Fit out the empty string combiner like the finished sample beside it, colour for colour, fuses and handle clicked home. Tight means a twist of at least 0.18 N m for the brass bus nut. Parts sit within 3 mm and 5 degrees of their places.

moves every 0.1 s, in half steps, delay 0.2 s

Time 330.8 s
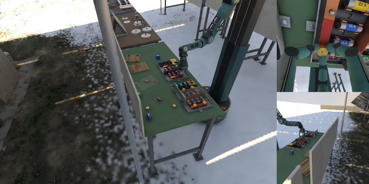C543 R585742568502599511517489598020t500482652i515509652m484509652e646675606

R500496500500572502500
hold
Rt500509496i489492494m511493495
R500496500500500500500t500507497i491494495m508494496
R500496500500498500500t500506498i493495496m506495497
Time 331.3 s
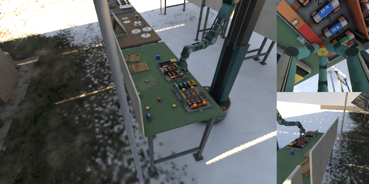C543 R585742568508599506578490561020t500482652i515509652m484509652e652678606

R500492500500486500500t500502499i497498499m503498499
R500486500500468500500t500499500i500500499m500500499
R502488500500436498500i501500500m499500500
R502496500500408498500t500498500i502501500m499501500
R502502500500392500500t500496500i505503500m496502500
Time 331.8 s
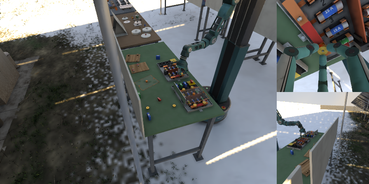C543 R584740568507599508568490573021t500481652i516509652m483510652e652678606

R502502500500386500500t500494500i506504500m495503500
R500502500500386500500
R500500500500386500500m497502501
R500500500500388498500
R500500500500388498500i501501500
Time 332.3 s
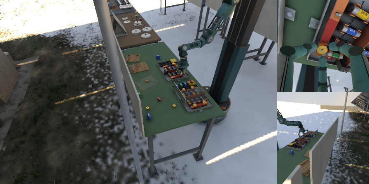C543 R585740568497599511478489597034t500474652i522513652m478512652e644674606

R500500500500388500500t500499501
R502500500500386500500
R502500500500388498500
R500498500500388498500
R500498500500388500500
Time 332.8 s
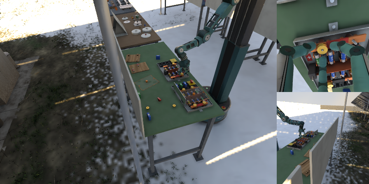C543 R585740568489599504406489533036t500473653i523513652m477513653e633665600

R500500500500386500500
R500502500500388500500
R500504500500388500500
R500506500500388500500
R500508500502392500500
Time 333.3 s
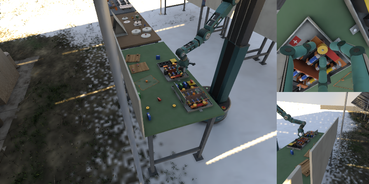C543 R585740568492599493422489438036t500473653i523513652m477513653e630659593

R500506502502426500500
hold
hold
R500500498500500500500
hold
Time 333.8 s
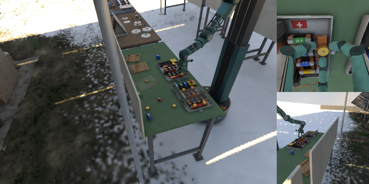C543 R585742568497599490473490404036t500473653i523513652m477513653e634663591

Rt500503500i499499501m502499500
Rt500506500i497498501m505497500
Rt500506500i496498500
Rt500506500i495497500m505497500
Rt500501500i497498500m501499500
Rt500504498i495497498m505497498
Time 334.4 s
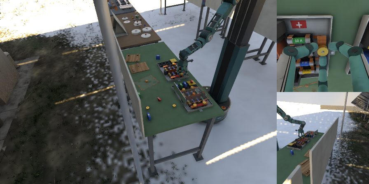C543 R585742568497599490473490404027t500479653i520512653m481511653e634663591

Rt500509496i490494495m510494495
Rt500508497i492495496
R500498500500506500500t500508497i491495496m510494495
R500498500500542500500t500508496i491495495
R500498498500584502500
R500498498500610500500m510494494
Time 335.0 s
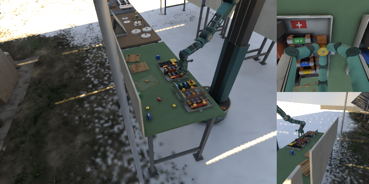C543 R585742568497599490472490405020t500482652i516509652m484509652e634663591

R500498498498618500500t500509496i490494495m511493494
R500496498498618500500t500510495i489494494m513493493
R500496498500618500500t500512495i487493493m514492492
R498498498500618500500m515491492
R498496498500618500500
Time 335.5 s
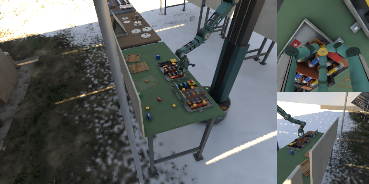C543 R585742568490599496408489463020t500482652i516509651m484509652e629659593

R498496498498616502500
R498498498498616502500
R498498498498618500500
R498496498500618500500
R498496500500616502500
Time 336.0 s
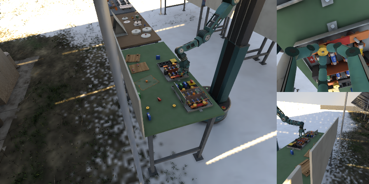C543 R585742568491599507422489561019t500482652i516509651m484509652e635667601

R498498500500616502500
R498498500500618502500
R498496500500618502500
R498498502500616502500
R498498502500610500500
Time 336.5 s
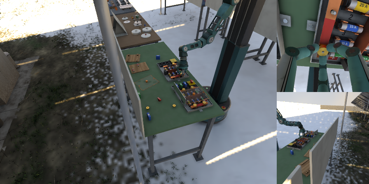C543 R585742568502599511515489598019t500482652i516509651m484509652e646675606

R498496500500574502500
R498496500500534502500
hold
R498496500500500500500
Rt500510495i489494494m513492492
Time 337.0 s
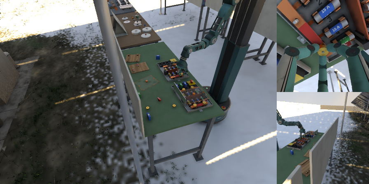C543 R585742568508599506578490562019t500482652i516509651m484509652e652678606

R500492500500486500500t500504498i495497498m506496497
R500488500500470500500t500499500i501500500m499500500
R500488500498438502500t500499500
R502494500496406502500t500498500i502501500m499501500
R504502502494388501500t500497500m498501500
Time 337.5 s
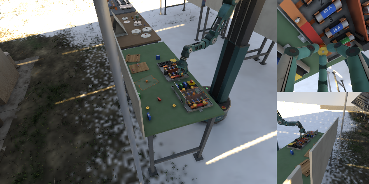C543 R585741568507600507572490568021t500482652i516509652m483510652e652678606

R502504500494382499500t500495500i504503500m495503500
R500504500492380499500t500494500i505503500m495503500
R498504500492380497500
R500508502494382497500i503502501
R500508500494384495500
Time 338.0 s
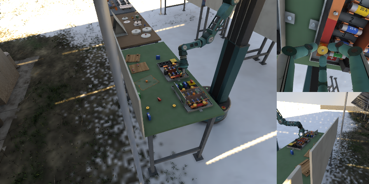C543 R585740568499600505486495599031t500476652i520512652m479512652e644674607

R500506500494412495500
R500500498496458498500
hold
hold
R502500502502500500500
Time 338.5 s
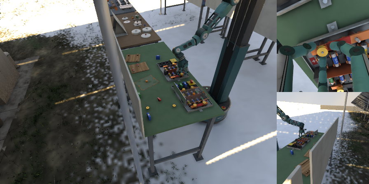C543 R585742567500600499418500558036t500474652i523513652m477513652e628662601

Rt500504500i496498500m504498500
hold
Rt500504500i496497500m504498500
Rt500504501i495497500m504498500
Rt500504501m504498500
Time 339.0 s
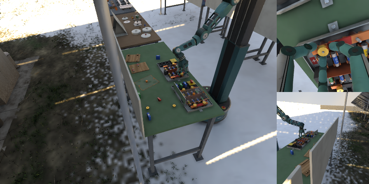C543 R585742568500600500418500557030t500477652i521512653m480512652e628662601

Rt500501500i499499500m501499500
Rt500509495i487493493m513493493
Rt500519489i475486483m525486483
R498500500500526500500t500524486i469482477m530483477
R500498502502568500500t500526484i466481473m533481474
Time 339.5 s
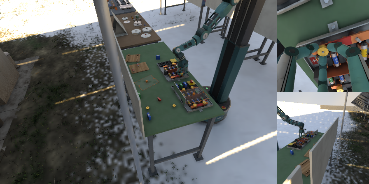C543 R585742568500600500418500558022t500481652i517510652m483510652e628662601

R500498504502598500500t500528482i465480471m535480471
R502498504500606500500m535480471
R502496502500608502500
R502496502500608502500
R502496502500608502500t500529482i465480471
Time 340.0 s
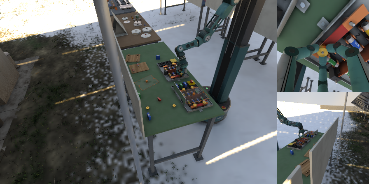C543 R585742568501600501464499593018t500482651i515508651m485509651e639671606

R502496502500608502500
R502496502500606502500
R502498502502606502500
R500498502502584502500
R500496502500544502500
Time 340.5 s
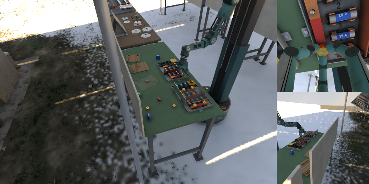C543 R585742568501600501554499584018t500482651i515509651m485508651e654680610

R496496502500514504500
hold
hold
Rt500516492i481488488m519489489
Rt500499500i500500501m501500500
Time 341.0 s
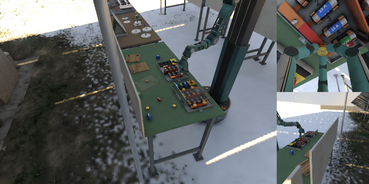C543 R585742568500600500582500558018t500481651i515509651m486508651e658681609

Ri501501500m500500499
Rt500499500i501501500m500500499
Rt500499500i501501499m500500499
Rt500498499i502501499m500500499
Rt500497500i503502500m499500499
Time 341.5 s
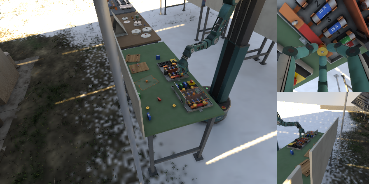C543 R585742568500600500582500558023t500479652i517510652m482510652e658681609

Rt500498500i502501500
hold
hold
R502486502
R502458504502500498500
R491438527502498498500i501501500m499500500
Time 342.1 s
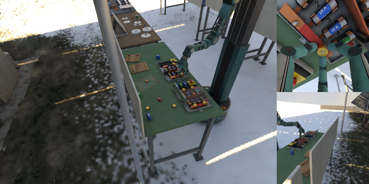C543 R585741568500600500582500558028t500477652i519511651m481511651e657681609

R476432566502498496500t500499501i502501501m498501501
R470444587503498494500t500498501i503502501m497502502
R470458583
R480474556
R491488525502498498500
